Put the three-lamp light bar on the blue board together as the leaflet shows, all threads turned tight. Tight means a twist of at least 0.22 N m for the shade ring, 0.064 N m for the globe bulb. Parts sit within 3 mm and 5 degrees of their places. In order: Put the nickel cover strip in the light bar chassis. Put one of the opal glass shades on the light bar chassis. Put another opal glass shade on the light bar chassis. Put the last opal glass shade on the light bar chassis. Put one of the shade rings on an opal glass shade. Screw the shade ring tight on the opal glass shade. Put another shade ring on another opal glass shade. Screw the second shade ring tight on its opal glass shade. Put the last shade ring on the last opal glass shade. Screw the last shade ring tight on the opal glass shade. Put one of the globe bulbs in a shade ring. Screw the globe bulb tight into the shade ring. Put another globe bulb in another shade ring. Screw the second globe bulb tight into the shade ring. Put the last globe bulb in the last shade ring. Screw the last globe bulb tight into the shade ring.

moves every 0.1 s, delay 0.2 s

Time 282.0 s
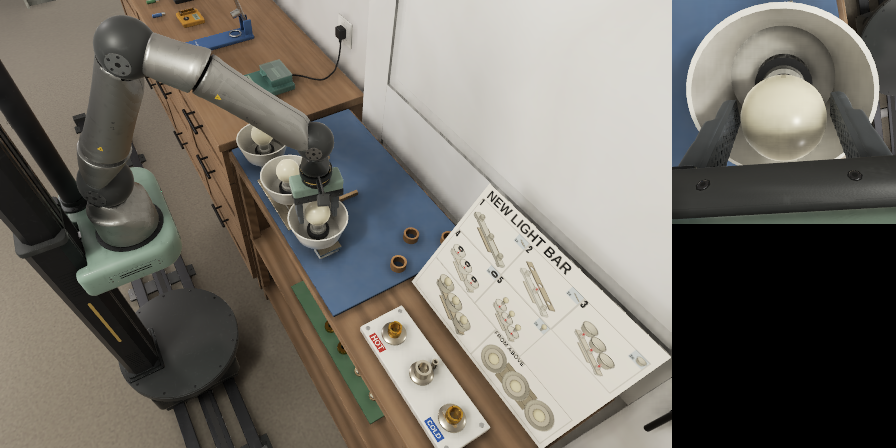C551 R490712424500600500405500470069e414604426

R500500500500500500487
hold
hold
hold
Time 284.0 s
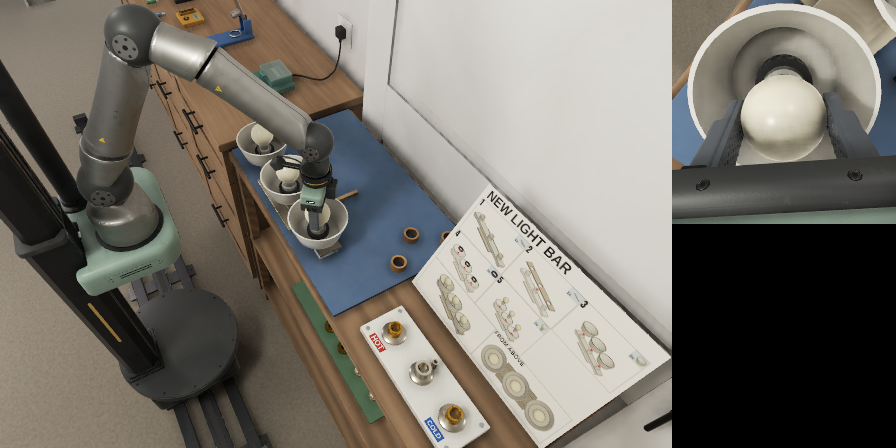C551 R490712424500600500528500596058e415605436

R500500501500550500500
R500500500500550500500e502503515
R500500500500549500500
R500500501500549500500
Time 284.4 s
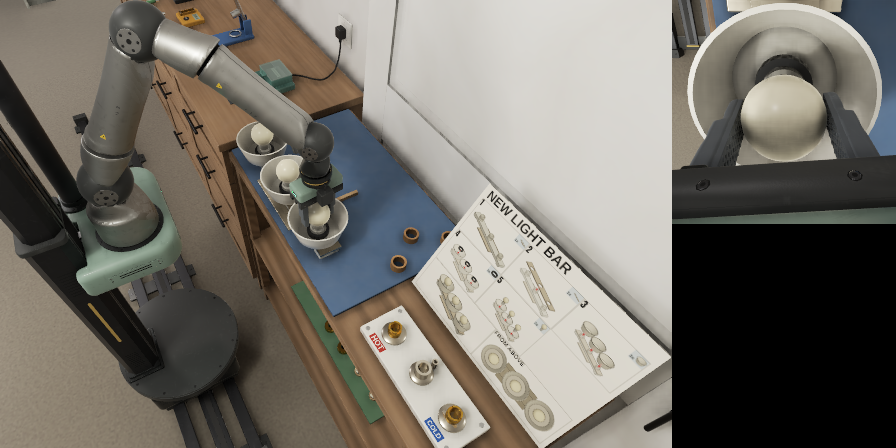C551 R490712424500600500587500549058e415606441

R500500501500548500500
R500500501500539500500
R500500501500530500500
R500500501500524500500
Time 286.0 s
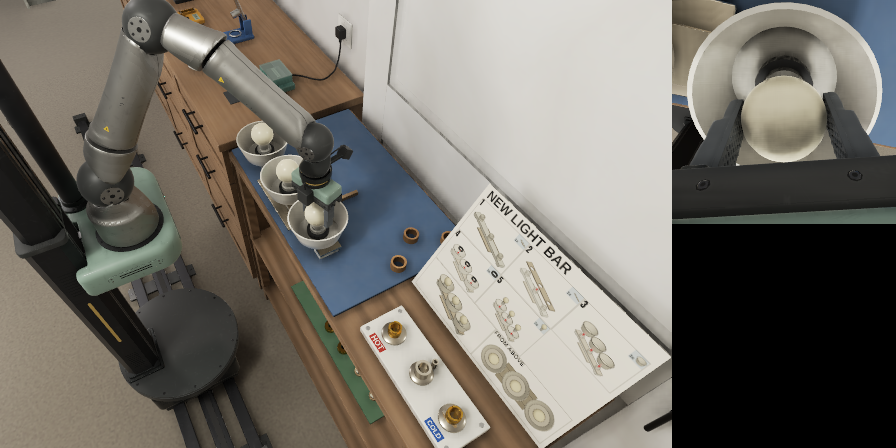C551 R490712424501600500574500433058e417608452

hold
R500497500
R500490500
R499480500499497499500
R498469500498493498500
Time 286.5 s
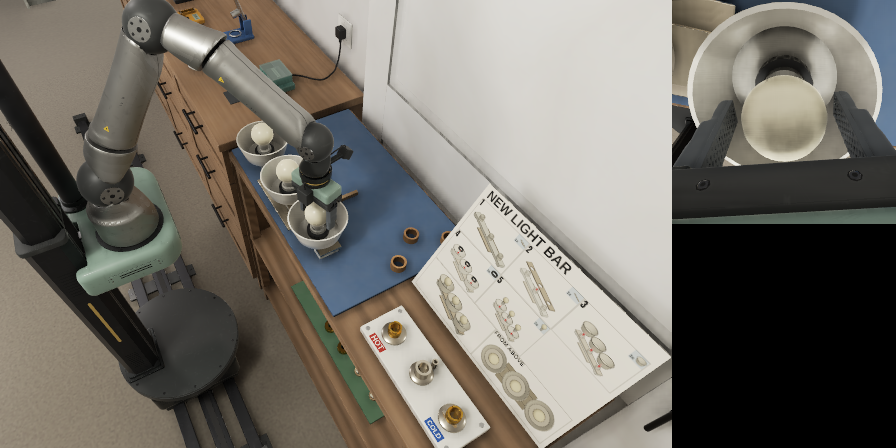C551 R490712424500600500573500432074e417608452

R497467499496487495503
R496473499493480492500
R494479499490475491503
R494482498489474492500
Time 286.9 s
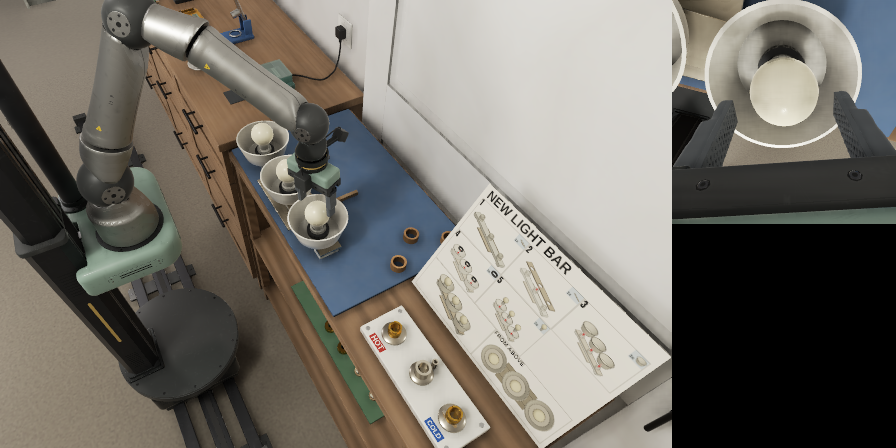C551 R490700424505600497581494441077e408603449

R494484498488474493503
R495485499486475493500
R494485499485475493503
R494485499485476494500
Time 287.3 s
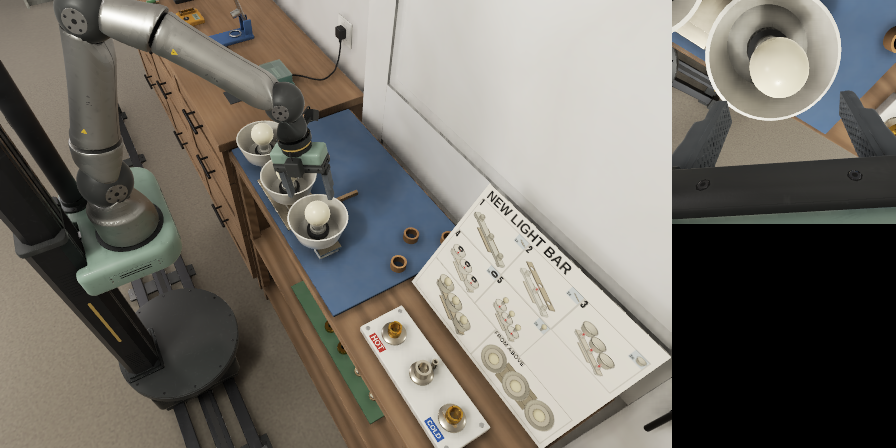C551 R487691423521597486595476479083e393597442

R495485499484477495500
R495485499484478496500
R495487499486482497503
R496490499489487498500
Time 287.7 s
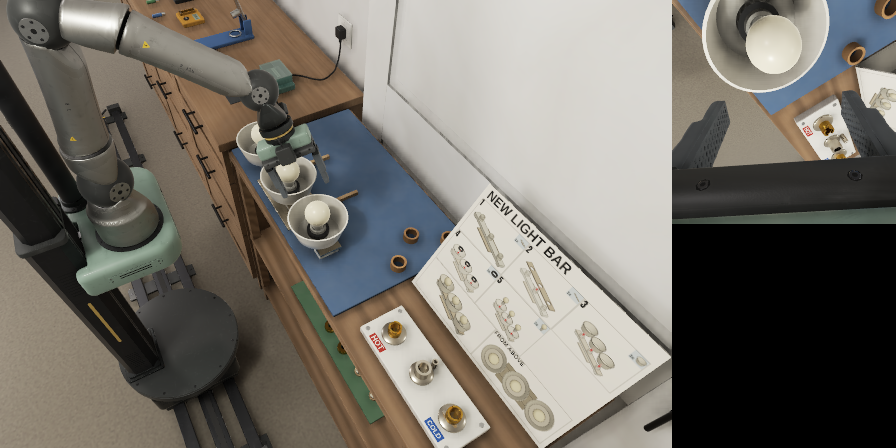C551 R484685422538589475592467522086e380595432

R498494500492492499500
R499496499495495499500
R499498499497497500500
hold
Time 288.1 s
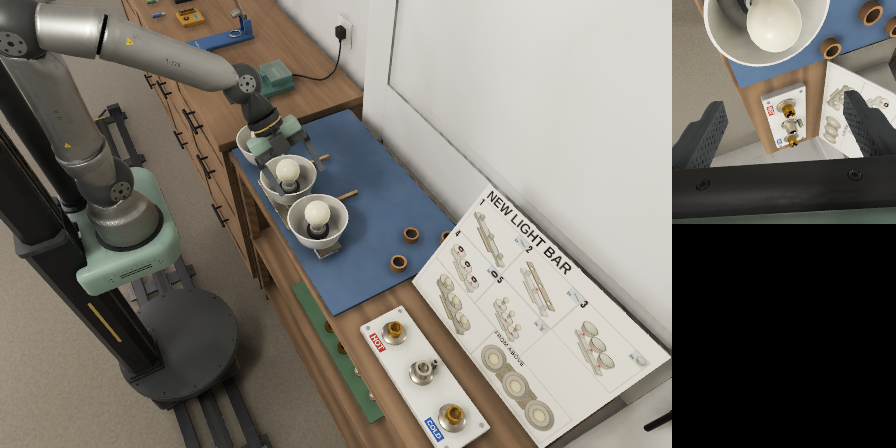C551 R483680422547583469583470546089e374595425

hold
hold
hold
hold
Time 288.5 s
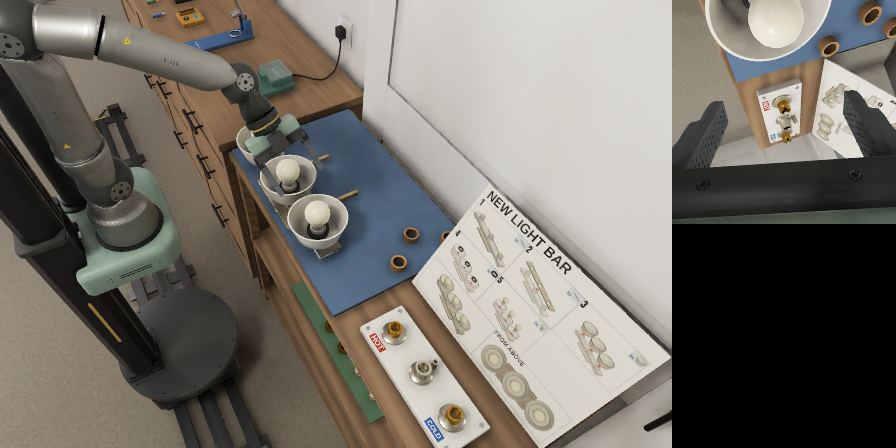C551 R482680422548582468582471550089e374595424

hold
hold
hold
hold
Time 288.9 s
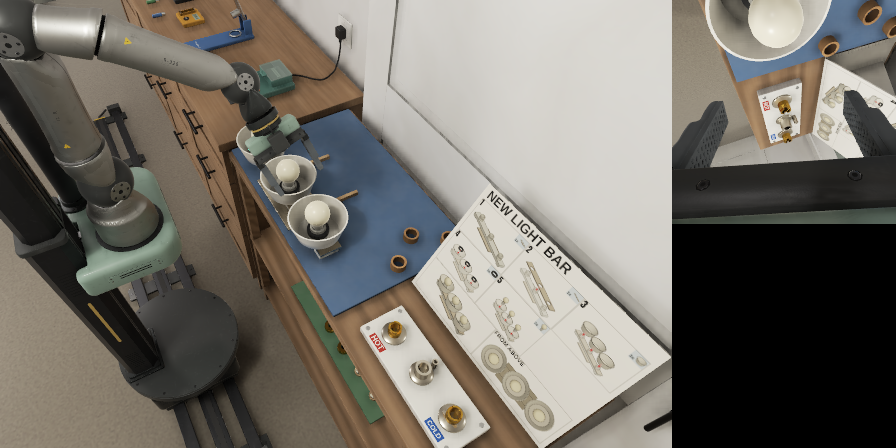C551 R482680422548582468582471549089e374595424

hold
hold
hold
hold
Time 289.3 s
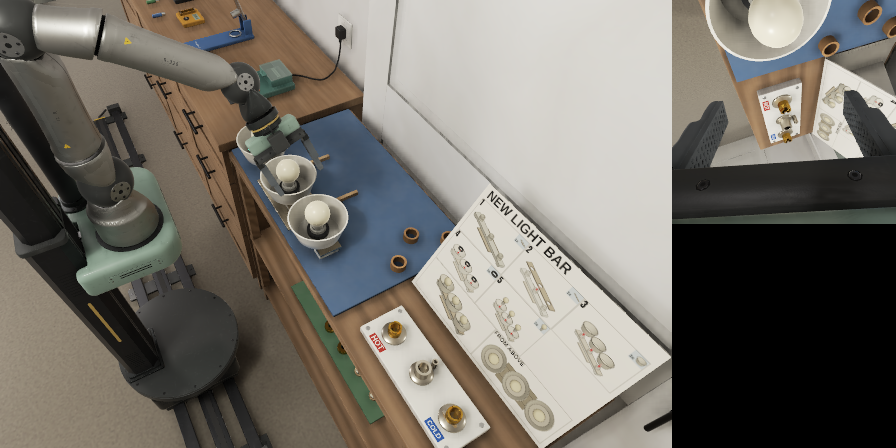C551 R482680422548582468582471549089e374595424

done
